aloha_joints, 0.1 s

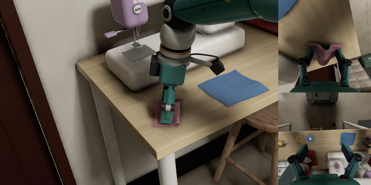R joints -30 51 54 -17 86 33, 549 24 989, 0 0 -100, 0 100 0, 96. L joints 14 66 40 -30 62 52, 672 394 764, 11 16 -98, -83 56 0, 69. Torso joints 471. Camera 134 689 1214, 77 -33 -54, -47 -87 -13
[0.248, 1.154, 0.702, -0.527, 1.090, 0.906, 0.72, -0.531, 0.892, 0.942, -0.300, 1.494, 0.583, 1.00, 0.471]

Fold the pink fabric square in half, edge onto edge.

[0.249, 1.165, 0.682, -0.521, 1.105, 0.899, 0.62, -0.531, 0.894, 0.938, -0.300, 1.496, 0.582, 1.00, 0.470]
